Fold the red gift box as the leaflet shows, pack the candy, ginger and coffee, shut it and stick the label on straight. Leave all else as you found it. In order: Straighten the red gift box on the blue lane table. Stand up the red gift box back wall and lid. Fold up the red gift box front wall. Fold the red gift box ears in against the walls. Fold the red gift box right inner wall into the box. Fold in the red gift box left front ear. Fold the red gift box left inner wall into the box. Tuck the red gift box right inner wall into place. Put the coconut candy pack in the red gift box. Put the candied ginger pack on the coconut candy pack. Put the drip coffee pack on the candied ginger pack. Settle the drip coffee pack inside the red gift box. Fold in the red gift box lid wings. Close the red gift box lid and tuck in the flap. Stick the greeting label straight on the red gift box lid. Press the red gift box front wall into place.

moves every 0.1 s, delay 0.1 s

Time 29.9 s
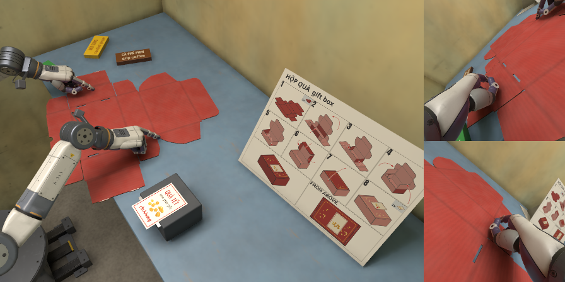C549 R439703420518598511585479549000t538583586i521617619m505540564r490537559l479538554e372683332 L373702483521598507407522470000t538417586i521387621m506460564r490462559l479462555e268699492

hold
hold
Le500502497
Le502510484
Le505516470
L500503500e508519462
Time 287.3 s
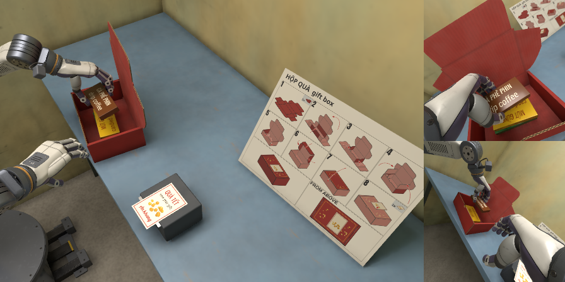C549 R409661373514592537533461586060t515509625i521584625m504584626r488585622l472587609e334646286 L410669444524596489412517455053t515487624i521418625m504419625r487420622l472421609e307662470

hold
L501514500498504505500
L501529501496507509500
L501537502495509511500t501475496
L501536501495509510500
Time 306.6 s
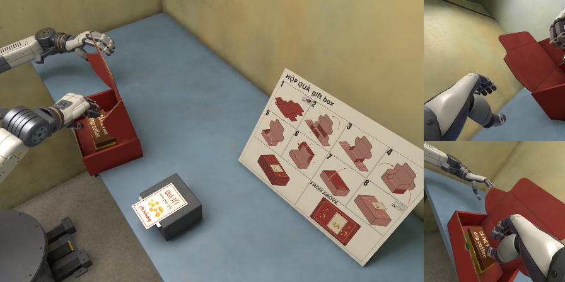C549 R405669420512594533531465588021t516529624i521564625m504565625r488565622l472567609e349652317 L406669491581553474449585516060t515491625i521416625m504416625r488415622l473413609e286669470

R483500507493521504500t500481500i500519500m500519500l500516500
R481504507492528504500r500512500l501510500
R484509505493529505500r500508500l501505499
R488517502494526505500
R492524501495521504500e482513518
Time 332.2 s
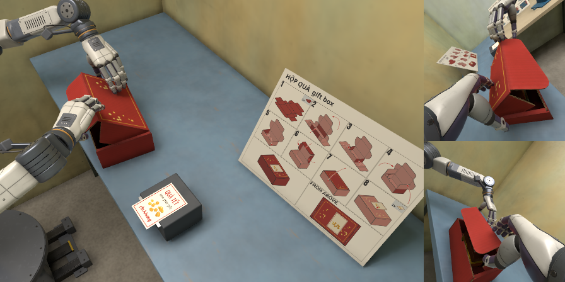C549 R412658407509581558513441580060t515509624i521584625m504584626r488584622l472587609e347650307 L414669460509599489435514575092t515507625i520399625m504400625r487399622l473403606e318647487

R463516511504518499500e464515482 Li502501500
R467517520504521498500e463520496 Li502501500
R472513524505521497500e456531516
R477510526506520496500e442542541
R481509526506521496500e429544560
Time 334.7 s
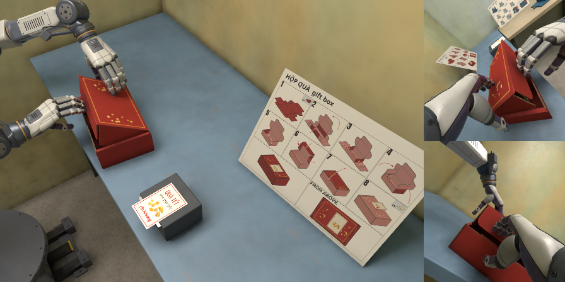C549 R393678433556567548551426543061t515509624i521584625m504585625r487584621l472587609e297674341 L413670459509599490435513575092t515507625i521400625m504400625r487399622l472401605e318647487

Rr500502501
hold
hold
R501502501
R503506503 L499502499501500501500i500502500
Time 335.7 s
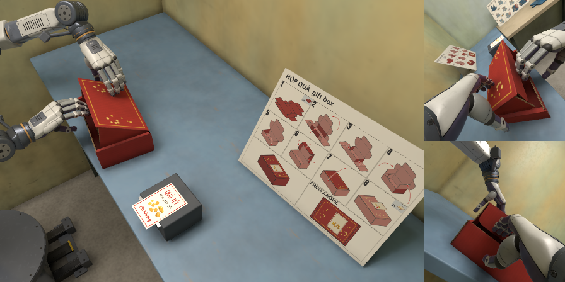C549 R394681434556567548551426543061t515509624i521584625m504585625r487585622l472587609e298674341 L412670459508599492434511575092t515507625i521400625m504400625r487399622l472401605e317647487

R497502498 L497507498502500502500
R495500498 L497507498502501502500
R494499497 L497508498502501503500i502503501
R491498495r500504499 L497508498502501503500i502504501
R488496493 L497508498503500503500i503504502
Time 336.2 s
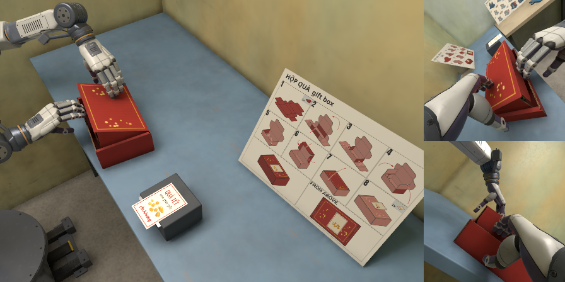C549 R391682433556567548551426543061t515509624i521584625m504585625r488584622l472587609e295674340 L411672459506600494434509575092t515507625i520399625m504400625r487399622l472401605e317648487

R483493491 L497508498
R478492489r500499500 L498507498503501502500i503504501
R489491479500501500500 L498507498502501502500
R509490464501502499500r500497500 L498507498503501503500i502501500
R525489452502502498500 L498508498i502498499
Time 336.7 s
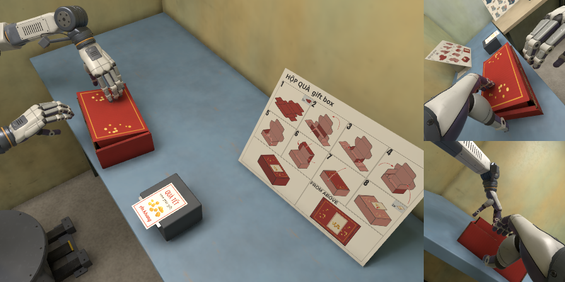C549 R384679427556567548551426543061t515509624i521584625m504585625r488586621l472587609e288673335 L410675458503600497434504575091t515507625i521402626m504400625r487399622l472401605e317648487

R530488448503502497500r500499500 L499508498503500502500i501497498
R531488449502502497500 L499508499502500502500i501496498
R530488449502502497500 L498508500i501495497
R530488449502502497500 L499508500i501493496m500500501
R530489449502503497500 L499508499i501493496
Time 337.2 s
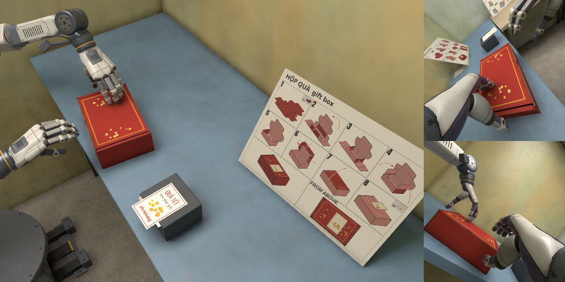C549 R397672403561563548549422539061t515509624i521584625m504585625r488585621l472587609e297671314 L409677458501600500434501575092t515507625i522401626m504399625r487399622l472401605e317648486

R531488449502503497500 Li499499500
R531488449502502497500 Li499503502
R524491461502502498500 L500507500
R513496480 Li499503501
R503500496
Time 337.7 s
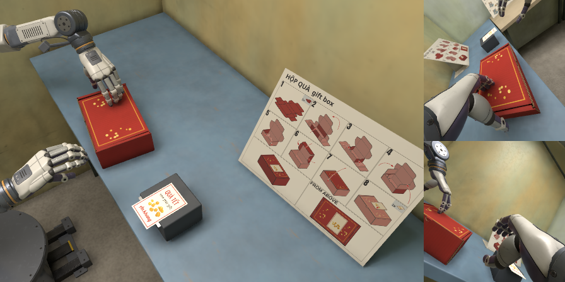C549 R412666378566558548547418534061t515509624i521584625m504585625r488585621l472587609e305663296 L409678457502600499434502575092t515507625i522399625m503400625r487399622l472401605e316649486

Lm501500502
Lm502500502
hold
Rt500497501i500504501m500501501r500498500
Rt500490501i501511501m501507501r500484495l501491501
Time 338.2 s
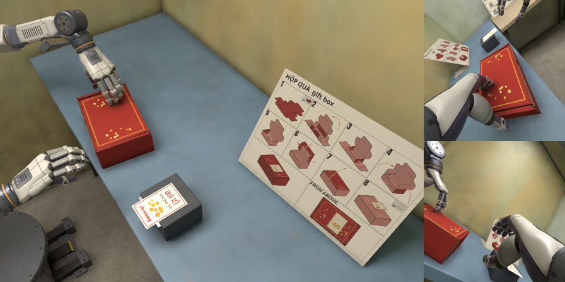C549 R412666377566558548547418534061t515509624i521584625m504585625r488585621l472587609e305663295 L409677457502600499434502575092t515507625i521400625m504400625r487399622l472401605e317649486

Rt500484500i502514501m502515501r501465479l504470494
Rt500482498i502513499m502519499r502459456l507452470
Ri502511498m502515499r502472453l505463456
Ri501507498m501508499r501490467l502483459
Rl500498480
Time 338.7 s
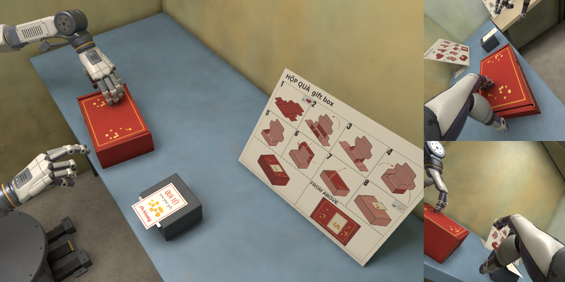C549 R412666377566558548547418534096t515490624i523602625m506603625r489541581l479540583e305663295 L409677457502600499434502575092t515507625i521400625m504400626r487399622l472401605e316649486

Rr500500495
Rl501500498
Rt500502501i500499501m500499500l501501496 Li500501500m501500500r500501500l500502501
R509503492500500499500t500516501i500484501m500488500 L499501500t500489500i500512500m500511500r500512500l500511504
R519506478501502497500 L499491500i500512500
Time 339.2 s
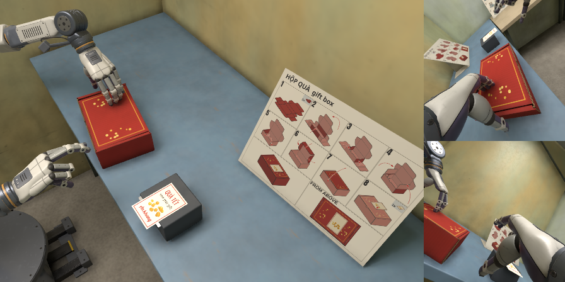C549 R412666377566557548547418534096t515489623i524605624m506605625r490540566l479539561e305663295 L409677457502600499434502575091t515507625i521401625m504400625r487400622l472402606e316649486

R528509467501503496500t501513501i500487500m500488500 L497479506501502502500t500490499i500511500m500512500r500512500l500511503
R529509464501503496500i500489500m500488500 L493469517501505501500t500492499i500511500m500512500r500512500l500510500
R530509463501503496500t500506499i500487500m500488500 L487467528500507500500t500489500i500512500m500512500r500512500l499506499
R529510464501503495500t500500498m500488500 L484472534500507500500t500488500i500511500m500512500r500512500
R530511466501503495500t500506499i500495500m500494500 L487482527t500488500i500505500r500505500
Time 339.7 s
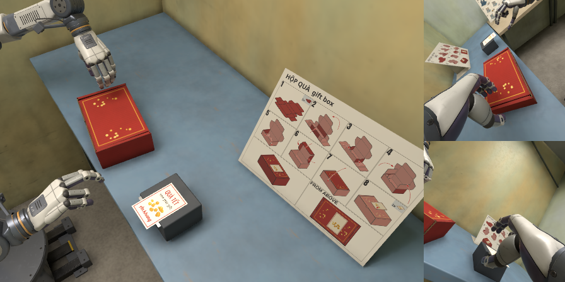C549 R426670361572552546542415530062t515506625i524580625m506585625r490540566l479539559e310659291 L405666465501600500439500579054t515489624i521421626m504419626r487420622l473422610e317645491

R531514467501503496500t500509499i500498500m500495500 L494492515500502501500t500492500i500505500m500505500r500505500l500503500
R532519473501503497500t500510500m500496500 Lt500497500m500504500l500504500
R533526481t500503500i500496500m500495500 Lt500501500i500501500m500501500
R525523490t501514498i499491499m500490498r500501498l500500498 Lt500493499i500505499m500503499
R513512495t500506499i500497499m500497499r500500499l500500499 L500500500t500499500i500501500m500501500
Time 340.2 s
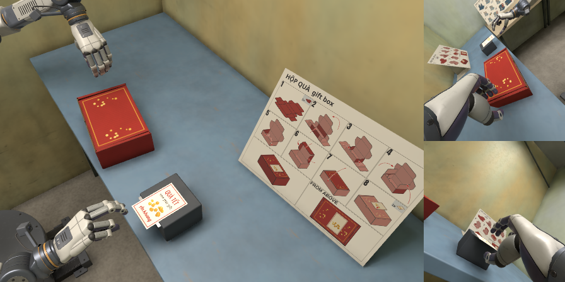C549 R441679348576547544539412527046t515515625i524575625m506576625r490540566l479539559e321658293 L403663470500600500441500581039t515481624i521427626m504426625r487427622l473425609e316642495

Rt499500500i500503500m500502500r500500501l500500501 Lt500492499i500505499m500503499
R499499500t499494501r500500501 Lt500502500i500498500m500500501
hold
hold
hold
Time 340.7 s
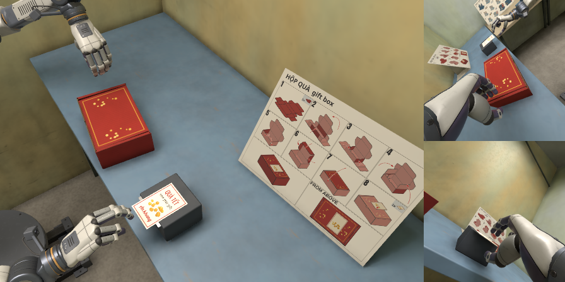C549 R443681347576547544539412527045t515517624i524576625m506576625r490540566l478539560e324657295 L403663470500600500441500581035t515478624i521428625m504428626r487427622l473425609e316642495

Lm500500499
hold
hold
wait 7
Re498503504
Re496507509
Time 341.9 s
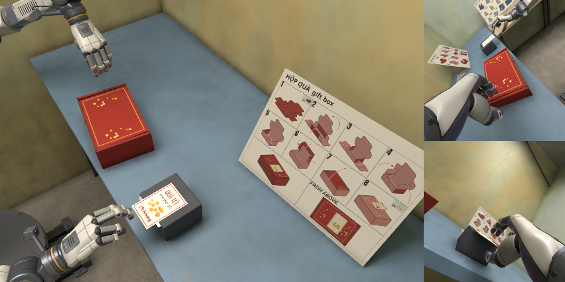C549 R443681347576547544539412527045t515517624i524576625m506577625r490540566l478539560e324657295 L403663470500600500441500581036t515479624i521428625m504428625r487427622l473425609e316642495

R500500500e494510514
Re493511516
Re493511517
Re494511518
Re495510519
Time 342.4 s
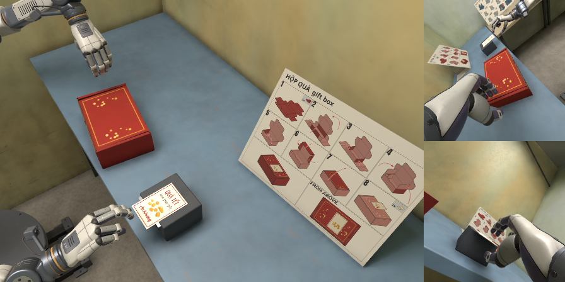C549 R443681347576547544539412528045t515517624i524576625m506577625r490540566l478539560e321662301 L403663470500600500441500581036t515479624i521428625m504428625r487427622l473425609e316642495

Re495510521
Re496510522
Re496509523
Re497508525
Re499508528
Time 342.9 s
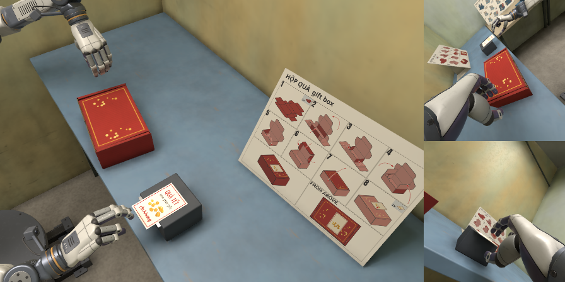C549 R443681347576547544539412527045t515517624i524576625m506577625r490540566l478539560e319667311 L403663470500600500441500581036t515479624i521428625m504428625r487427622l473425609e316642495

R504500502t500506500i500495500m500496500e504505527
R513501506500500499500e514500522
R520502510t500506500m500496500
R521502511t500505500i500495500m500496500
R517501510t500504500m500496500
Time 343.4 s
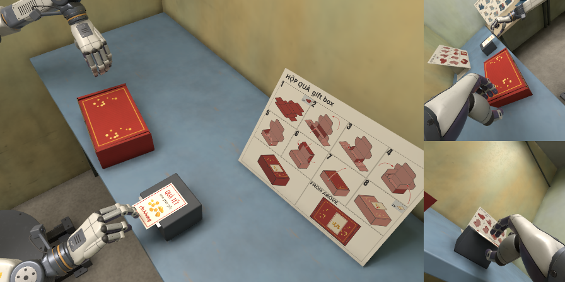C549 R447681349577547544538412527036t515522624i524572625m506573625r490540566l478539560e323668323 L403663470500600500441500581036t515479624i521428625m504428625r487427622l473425609e316642495

R511500506t500504500i500496500m500496500
R506500503t500504500i500495500m500496500
Rt500504500m500496500
Rt500504500i500495500m500496500
R500500500t500504500i500495500m500496500
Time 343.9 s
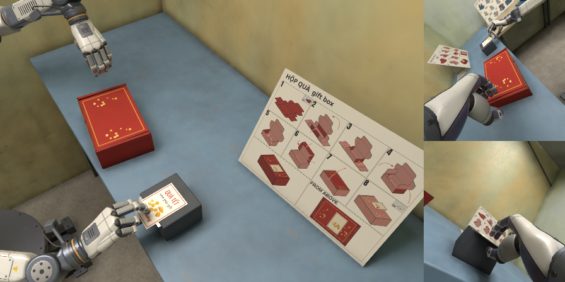C549 R452681352577547544538412527024t515528625i524565625m506567625r490540566l478539560e329666325 L403663470500600500441500581036t515479624i521428625m504428625r487427622l473425609e316642495

Rt500504500i500495500m500496500
Rt500505500i500495500m500496500
Rt500505500i500495500m500496500
Rt500505500i500495500m500496500
Rt500505500i500495500m500496500
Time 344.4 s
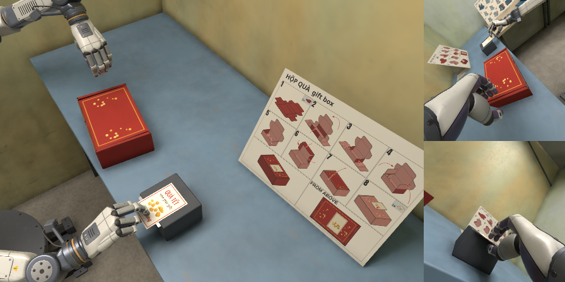C549 R452681352577547544538412527011t515534625i524558625m506561625r490540566l478539560e329666325 L403663470500600500441500581036t515479624i521428625m504428625r487427622l473425609e316642495

Rt500505500i500494500m500496500
Rt500505500i500499500m500495500
Rt500501499m500495500
Rt500500499i499501499m500495500
Rt500507498i499494498m500499499
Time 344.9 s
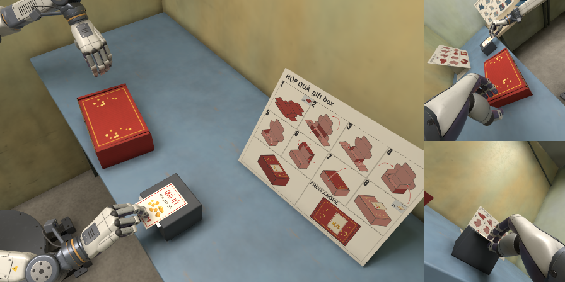C549 R452681352577547544538412527002t515539625i524556626m506555625r490540566l478539560e329666325 L403663470500600500441500581036t515479624i521428625m504428625r487427622l473425609e316642495

Rt502522493i497488496m499493496r500500498l500500498
R500498500t504535484i496482493m499487492r500500497l501500497
R501493501t505537479i495479490m499482489
R503489502t505534481i495478489r500500497l501501497
R504484503i495478489m498482489r500500497
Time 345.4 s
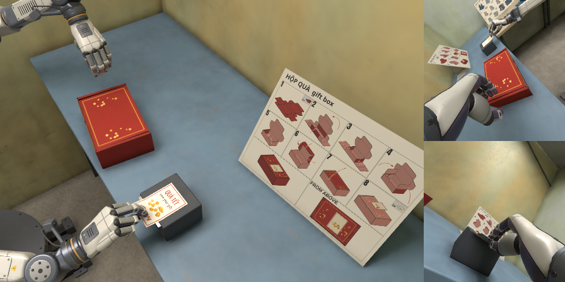C549 R452680352577546544538411527000t515544624i524554626m507554625r490540563l479539557e328666325 L403663470500600500441500581036t515479624i521428625m504428625r487427622l473425609e316642495

R506478504t505531482l501500498
R508471505i495479490r500500497l500500498
R511468508l500500498 L500500500
R512465509
R511464508r500501497l500501498e512492489
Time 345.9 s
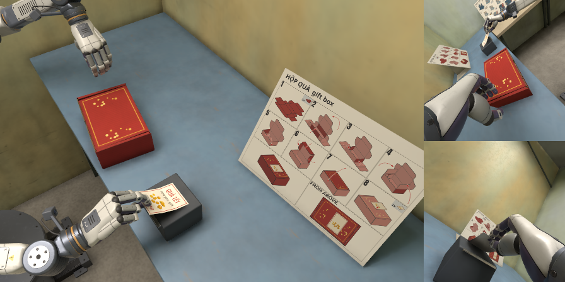C549 R456668354577547544538412527000t515545623i524553626m505554625r490540559l479540554e330665321 L403663470500600500441500581036t515479624i521428625m504428625r487427622l473425609e316642495

R505462508
R495465513500501500500
R485470523t505531483r500501499l500501499
R478483534500502499500
R475493541500503499500
